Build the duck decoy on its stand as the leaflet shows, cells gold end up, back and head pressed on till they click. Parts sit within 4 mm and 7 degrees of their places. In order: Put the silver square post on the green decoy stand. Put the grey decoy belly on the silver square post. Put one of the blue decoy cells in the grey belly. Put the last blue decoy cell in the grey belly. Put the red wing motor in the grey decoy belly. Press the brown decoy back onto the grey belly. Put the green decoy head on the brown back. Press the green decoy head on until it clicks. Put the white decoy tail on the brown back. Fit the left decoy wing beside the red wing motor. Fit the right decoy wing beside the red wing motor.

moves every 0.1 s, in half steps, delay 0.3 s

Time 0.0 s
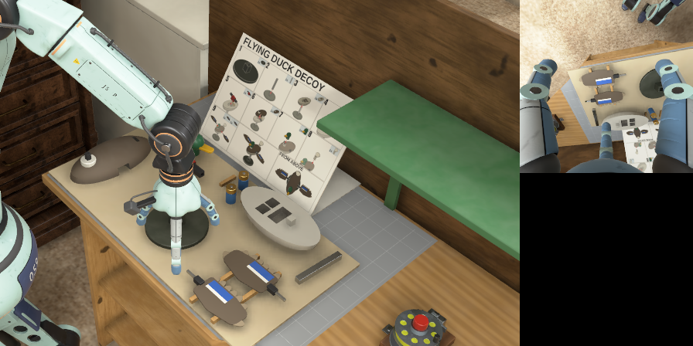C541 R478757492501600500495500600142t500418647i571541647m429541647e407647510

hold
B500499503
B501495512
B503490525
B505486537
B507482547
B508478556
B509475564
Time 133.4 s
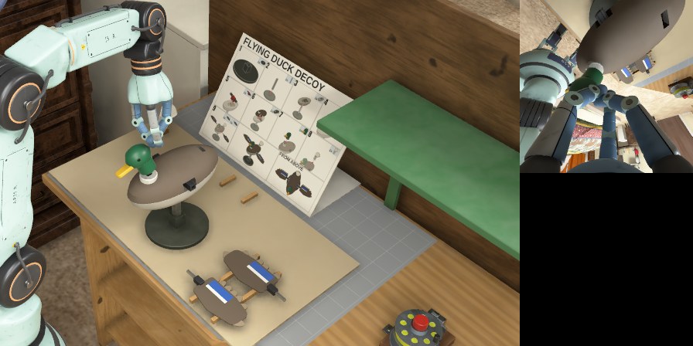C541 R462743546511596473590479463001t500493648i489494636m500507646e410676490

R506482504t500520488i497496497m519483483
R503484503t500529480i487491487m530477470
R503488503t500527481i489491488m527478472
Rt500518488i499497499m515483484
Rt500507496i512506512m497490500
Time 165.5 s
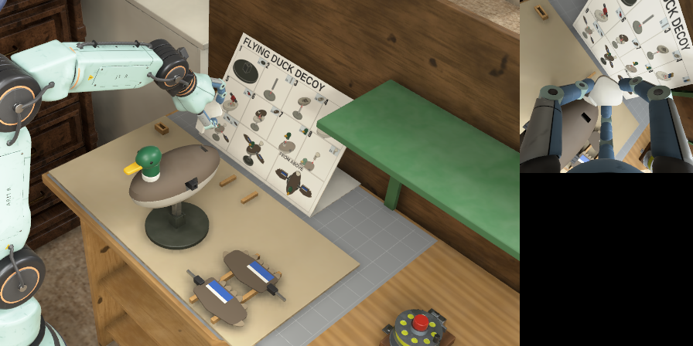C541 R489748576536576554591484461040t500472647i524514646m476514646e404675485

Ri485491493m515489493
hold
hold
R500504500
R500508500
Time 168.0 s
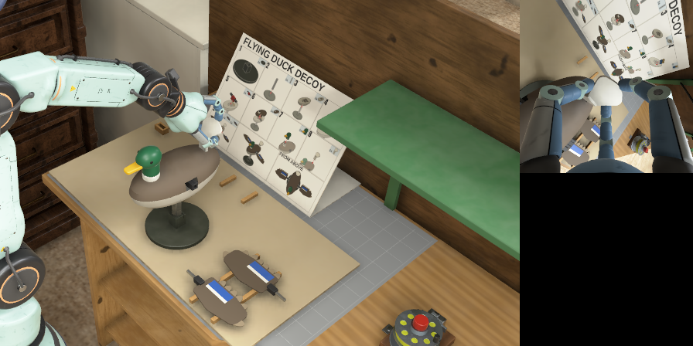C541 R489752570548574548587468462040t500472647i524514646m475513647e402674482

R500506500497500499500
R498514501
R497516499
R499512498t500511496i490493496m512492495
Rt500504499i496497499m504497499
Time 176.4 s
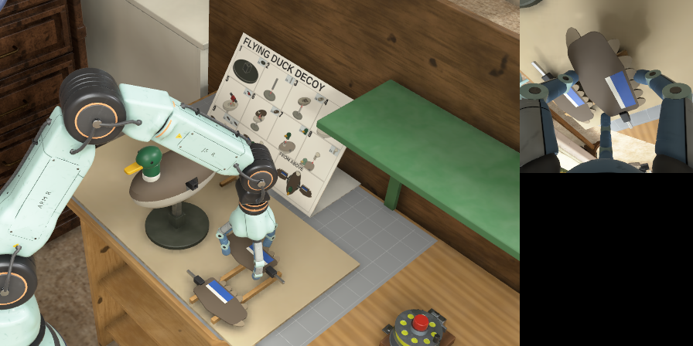C541 R513792519501600501597499475089t500448647i546525647m453525647e440687499

R486384531i487495499
R485386529499498503500
R484392531m512499500
R476406545
R464428560501498502500t500504500
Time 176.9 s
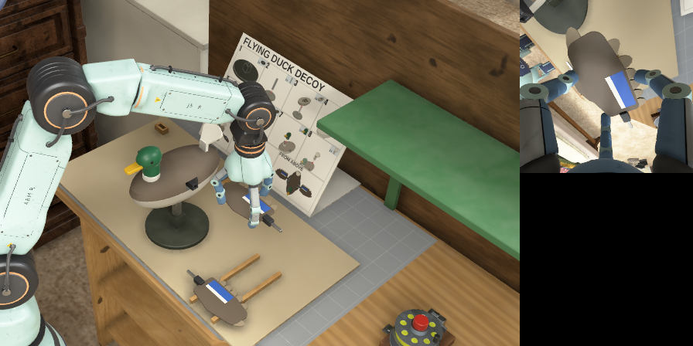C541 R509761528500600501597500476089t500448647i546525647m453525647e429682497

R447458577m512498499
R434482588501498502500
R423494594
R418500591499498503500
R412502587
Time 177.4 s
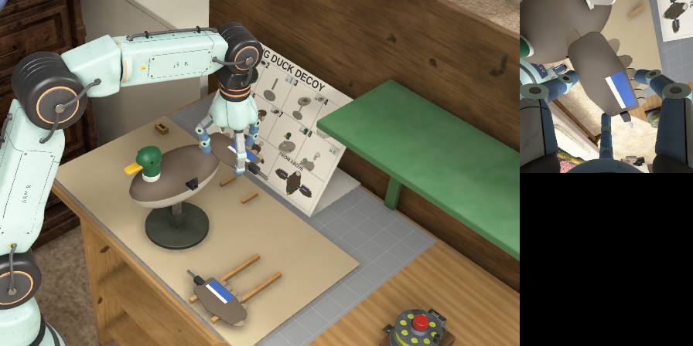C541 R497744546499600500597501477089t500448647i546525647m454526647e424681499

R410502579
R406502570
R404500564503498501500
R404500558
R401502551
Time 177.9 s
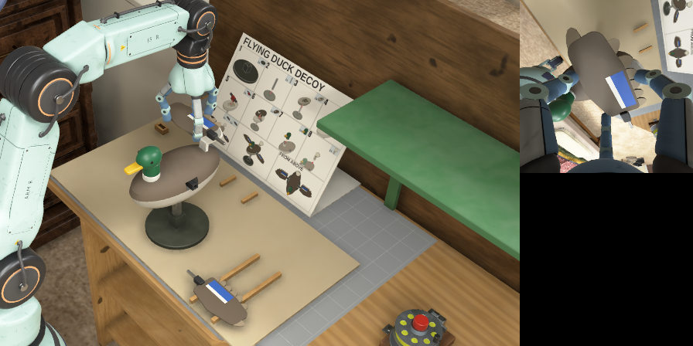C541 R473744569499600499598501478089t500448647i546525647m454526647e419680502

R401506544503500501500
R405516537
R422542526502500499500i486496498
R447568517
R473586508i486496499
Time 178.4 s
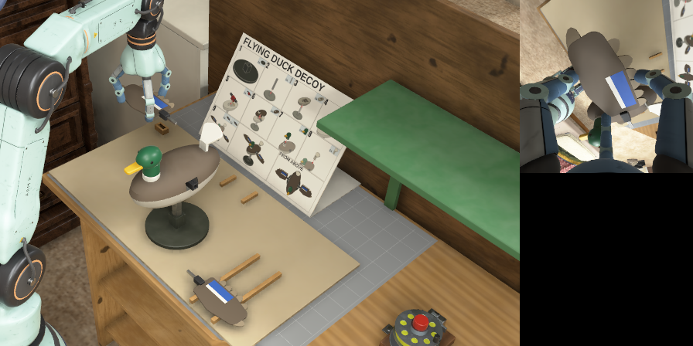C541 R447745582499600500598501479089t500448647i546525647m454526647e415679502

R492590501t501503499
R499572498t501503499
R500546500
R500522500t501503500
Rt501503500m511498499
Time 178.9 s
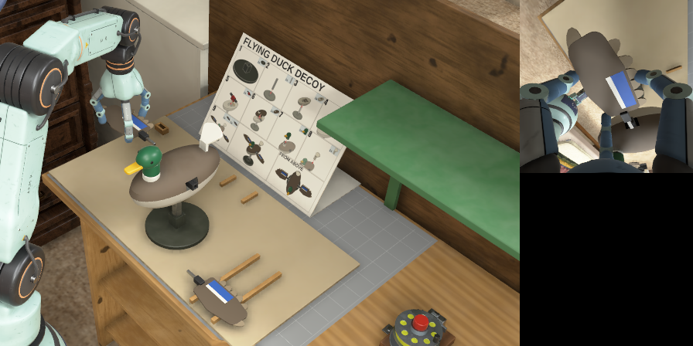C541 R439766585499600501598501479089t500449646i546526646m454526647e415680505

Rt501503500
Rt501503500
Rt501503500
R503498497502500499500t501503500
R504498492t501503500
R507500489t501502500
R509500488t501502500m512499500
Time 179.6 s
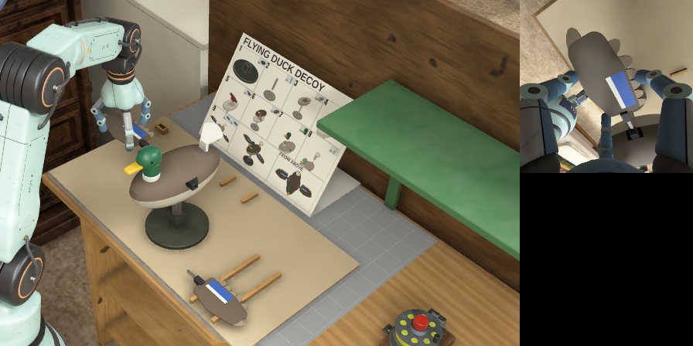C541 R439769585499600501598501479089t500448646i546526646m454526647e415680505

R509500488t501503500
R509500490t501503500
R510500492t501503500m512498499
R508500493t501502500
Rt501502500
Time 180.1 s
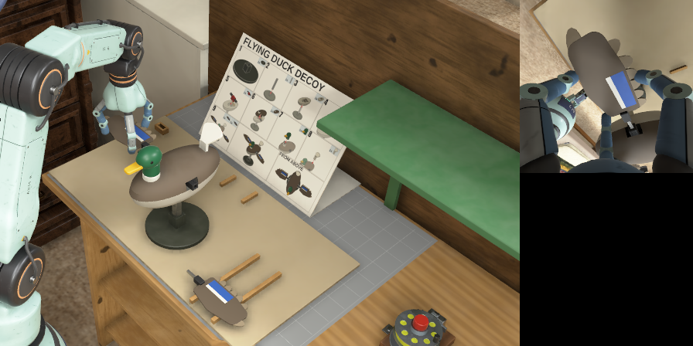C541 R441769582499600502598501479089t500448647i546526646m454527647e415679503

Rt501502500
Rt501502500
Rt501502500
Rt501502500
R505500496499502498500t501502500i485496499
R510502492497502499500t501502500
R513502489497502499500t501502500
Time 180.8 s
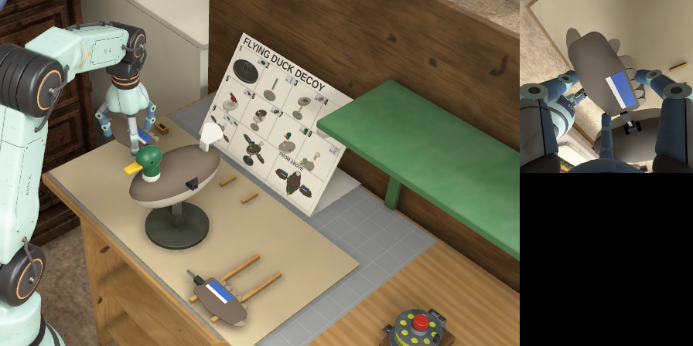C541 R443769581499600502598501479089t500448647i546526646m454527647e415679502

R515502488497502499500t501502500
R511502490497502497500t501502500
R507504495497502497500i489497500m509499500
Rt500501500i496499500m503500500
Rt500499500i501501500m499501500
